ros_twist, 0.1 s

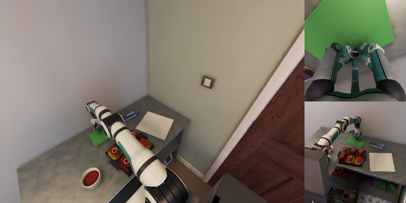R 800 -50 24, 0 0 -100, 100 -3 0, 27, tips 0 -22 146, 20 -7 145, 13 17 146, -13 17 145, -21 -7 146. Base. Camera 5 125 866, 55 -56 -62, -71 -70 0

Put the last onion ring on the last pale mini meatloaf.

twist: {linear: {x: -0.036, y: -0.016, z: 0.190}, angular: {x: 0.00, y: 0.00, z: 0.00}}
gripper: {position: 0.023}
thumb: {thumb_x: 0.000, thumb_y: 0.000, thumb_z: 0.000}
index: {index_x: 0.000, index_y: 0.000, index_z: 0.000}
middle: {middle_x: 0.000, middle_y: 0.000, middle_z: 0.000}
ring: {ring_x: 0.000, ring_y: 0.000, ring_z: 0.000}
little: {little_x: 0.000, little_y: 0.000, little_z: 0.000}
cmd_vel: {linear: {x: 0.000, y: 0.000}, angular: {z: 0.00}}
